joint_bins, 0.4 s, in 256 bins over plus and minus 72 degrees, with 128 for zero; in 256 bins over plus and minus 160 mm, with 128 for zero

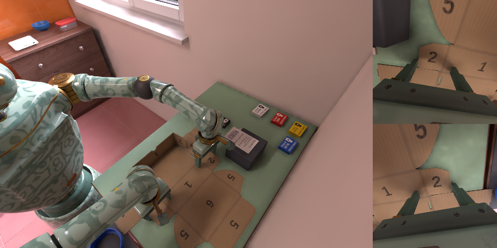R joints 120 13 -108 82 -103 86 -112, 587 -26 17, 3 5 -100, -45 -89 -6, 80. L joints 108 20 -92 48 128 -107 34, 702 202 18, -3 -5 -100, -46 -89 6, 81. Torso joints 146. Base. Camera 775 -197 686, -22 62 -75, 96 27 -6

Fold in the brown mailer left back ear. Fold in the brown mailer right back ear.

131 126 129 125 130 131 126 183 131 128 128 131 131 124 132 186 128 128 128 128
